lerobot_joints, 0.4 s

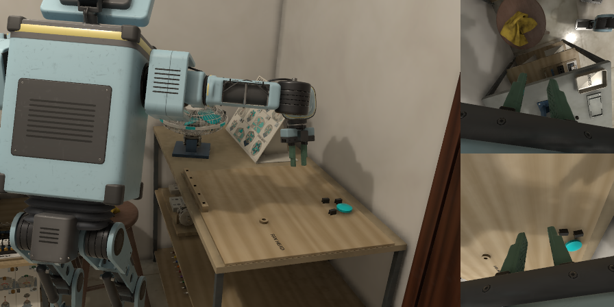R joints 89 92 -83 92 82 -89 -28, 306 -648 119, -28 -14 -95, 48 -88 -1, 32. L joints 116 48 -87 111 93 -94 -37, 464 221 240, 0 0 -100, -98 17 0, 32. Torso joints 438. Base. Camera -1245 -502 754, 93 6 -37, 9 -99 7
{"right_j1.pos": 88.6, "right_j2.pos": 92.1, "right_j3.pos": -83.0, "right_j4.pos": 91.5, "right_j5.pos": 82.3, "right_j6.pos": -88.9, "right_j7.pos": -28.2, "right_grip.pos": 29, "left_j1.pos": 115.8, "left_j2.pos": 48.1, "left_j3.pos": -87.3, "left_j4.pos": 110.9, "left_j5.pos": 93.4, "left_j6.pos": -93.8, "left_j7.pos": -37.0, "left_grip.pos": 29, "t1.pos": 437.5, "forward.pos": 0.0, "left.pos": 0.0, "turn_left.pos": 0.0}

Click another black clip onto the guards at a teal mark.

{"right_j1.pos": 83.9, "right_j2.pos": 87.4, "right_j3.pos": -84.6, "right_j4.pos": 70.9, "right_j5.pos": 83.7, "right_j6.pos": -86.4, "right_j7.pos": -32.6, "right_grip.pos": 29, "left_j1.pos": 115.8, "left_j2.pos": 48.1, "left_j3.pos": -87.3, "left_j4.pos": 110.9, "left_j5.pos": 93.5, "left_j6.pos": -93.9, "left_j7.pos": -37.1, "left_grip.pos": 29, "t1.pos": 437.6, "forward.pos": 0.0, "left.pos": 0.0, "turn_left.pos": 0.0}
